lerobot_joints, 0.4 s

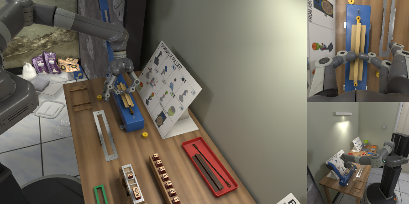R joints -39 90 -75 100 45 82 143, 526 -183 105, -27 -30 -91, -76 65 1, 4, tips 0 -16 159, 30 96 176, 0 11 160, -30 96 175. Torso joints 862. Base. Camera -217 -700 868, 67 32 -67, 48 -88 6
{"j1.pos": -39.2, "j2.pos": 90.0, "j3.pos": -75.3, "j4.pos": 100.3, "j5.pos": 45.2, "j6.pos": 81.7, "j7.pos": 142.8, "grip.pos": 2, "thumb_x.pos": 0.0, "thumb_y.pos": -16.3, "thumb_z.pos": 158.8, "index_x.pos": 30.3, "index_y.pos": 96.2, "index_z.pos": 175.6, "middle_x.pos": 0.0, "middle_y.pos": 10.6, "middle_z.pos": 160.3, "ring_x.pos": -30.3, "ring_y.pos": 96.2, "ring_z.pos": 175.3, "t1.pos": 861.8, "forward.pos": 0.0, "left.pos": 0.0, "turn_left.pos": 0.0}

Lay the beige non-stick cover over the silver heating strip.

{"j1.pos": -41.5, "j2.pos": 91.3, "j3.pos": -75.3, "j4.pos": 102.9, "j5.pos": 49.9, "j6.pos": 77.8, "j7.pos": 142.8, "grip.pos": 0, "thumb_x.pos": 0.0, "thumb_y.pos": -12.2, "thumb_z.pos": 156.7, "index_x.pos": 30.3, "index_y.pos": 96.7, "index_z.pos": 175.3, "middle_x.pos": 0.0, "middle_y.pos": 4.6, "middle_z.pos": 157.2, "ring_x.pos": -30.3, "ring_y.pos": 96.7, "ring_z.pos": 175.0, "t1.pos": 861.9, "forward.pos": -0.2, "left.pos": 0.0, "turn_left.pos": 0.0}
